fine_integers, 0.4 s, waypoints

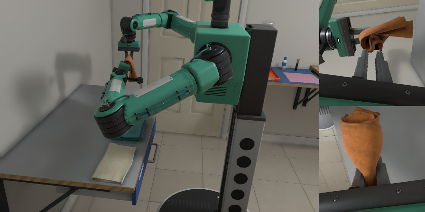R 496 -248 1079, 0 0 -100, 100 7 0, 14. L 488 -115 1092, 8 -100 0, 28 3 -96, 14. Base. Camera 168 1261 1523, 9 -91 -41, -99 -12 4
49591,-24820,107918,-21353,-22988,-18,1373,48797,-11524,109217,2154,20503,-20185,1403,0,0,0

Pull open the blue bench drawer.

48996,-24724,108255,-21372,-23030,-66,801,48179,-11415,109519,2196,20466,-20167,1403,-8566,1933,-26
